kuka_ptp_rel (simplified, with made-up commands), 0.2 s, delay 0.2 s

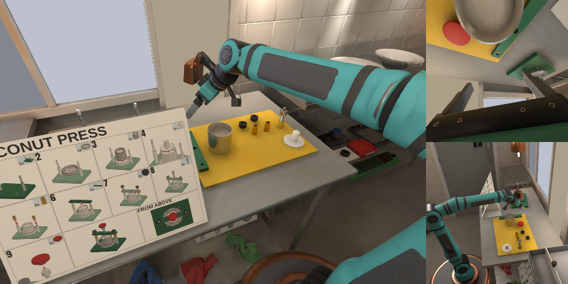R joints -13 -12 107 20 54 -35, 622 189 148, 43 38 -82, -65 76 0, 108. Base. Camera 4 398 533, 70 -30 -64, -39 -92 1

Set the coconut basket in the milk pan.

PTP_REL {A1 -0.98, A2 -3.15, A3 1.34, A4 -4.72, A5 3.37, A6 9.08}
GRIP(107.9)
